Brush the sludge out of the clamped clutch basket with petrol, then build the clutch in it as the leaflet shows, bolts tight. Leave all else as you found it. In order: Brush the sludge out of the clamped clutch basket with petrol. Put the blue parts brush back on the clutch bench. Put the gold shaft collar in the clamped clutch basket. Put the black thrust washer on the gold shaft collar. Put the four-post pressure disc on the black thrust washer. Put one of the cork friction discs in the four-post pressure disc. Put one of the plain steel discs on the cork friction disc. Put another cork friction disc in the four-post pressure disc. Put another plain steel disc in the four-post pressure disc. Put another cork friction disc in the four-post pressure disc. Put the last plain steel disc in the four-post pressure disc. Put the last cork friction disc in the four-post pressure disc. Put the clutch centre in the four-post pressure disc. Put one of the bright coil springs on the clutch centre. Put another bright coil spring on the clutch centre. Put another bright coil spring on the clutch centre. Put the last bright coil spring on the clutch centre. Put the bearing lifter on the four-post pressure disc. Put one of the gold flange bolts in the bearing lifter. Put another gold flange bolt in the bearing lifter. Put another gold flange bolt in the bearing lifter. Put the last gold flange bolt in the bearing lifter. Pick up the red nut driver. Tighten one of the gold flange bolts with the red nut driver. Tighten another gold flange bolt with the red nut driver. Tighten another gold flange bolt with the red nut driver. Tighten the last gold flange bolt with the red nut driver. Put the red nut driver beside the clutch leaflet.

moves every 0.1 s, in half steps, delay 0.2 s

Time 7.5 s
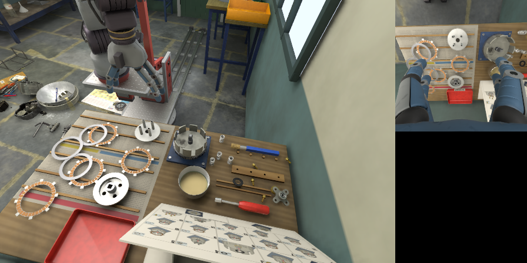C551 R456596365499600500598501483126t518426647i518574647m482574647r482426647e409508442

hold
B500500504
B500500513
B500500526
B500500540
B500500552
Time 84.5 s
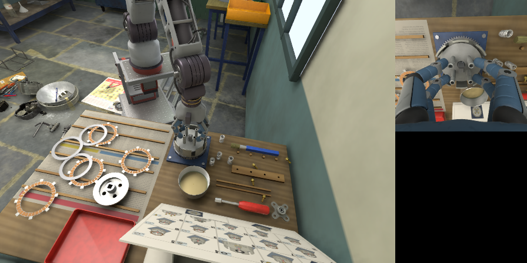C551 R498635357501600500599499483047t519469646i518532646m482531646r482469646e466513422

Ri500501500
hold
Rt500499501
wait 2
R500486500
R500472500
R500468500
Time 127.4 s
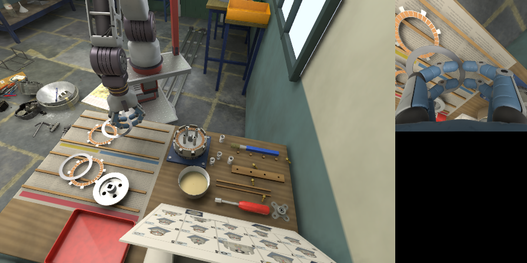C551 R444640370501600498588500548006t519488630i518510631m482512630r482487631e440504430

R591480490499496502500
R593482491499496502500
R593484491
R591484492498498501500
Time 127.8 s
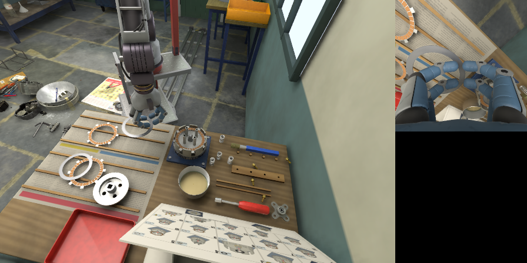C551 R463635368498600497587503550006t519488630i518510631m482512630r482487631e449503432

R591486492497496503500
R593488491497496503500
R593490491499496502500
R593496491499496502500
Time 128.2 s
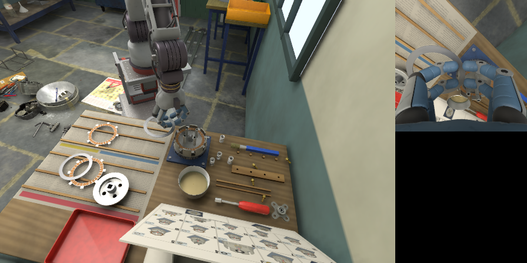C551 R483632366496600495585506552006t519488630i518510631m482512630r482487631e458505432

R588502493497496503500
R563514494497498503500
R534524496499498502500
R514520498
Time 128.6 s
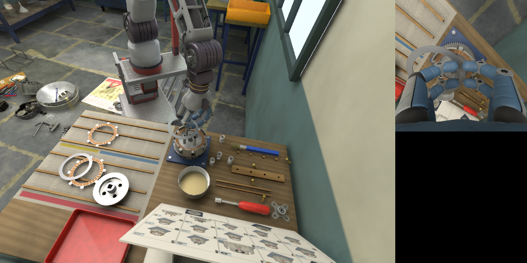C551 R503631364493600493584509554006t519488630i518510631m482512630r482487631e468509430

R506508498
hold
hold
hold
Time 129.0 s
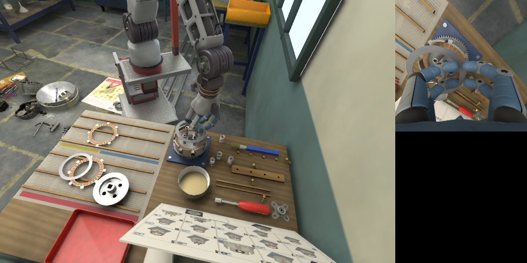C551 R508634363492599493583511555006t519488630i518510631m482512630r482487631e472512427

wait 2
R500510500
R498522501501500502500
R498524501
R500518500
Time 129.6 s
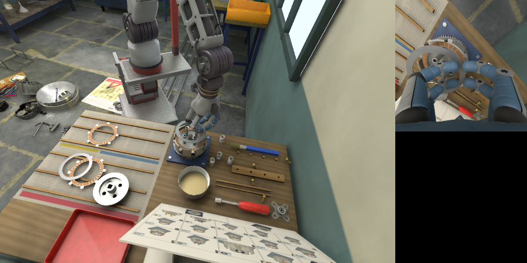C551 R508635363492599493583511555006t519488630i518510631m482512630r482487631e472512427

R500510500
hold
hold
hold
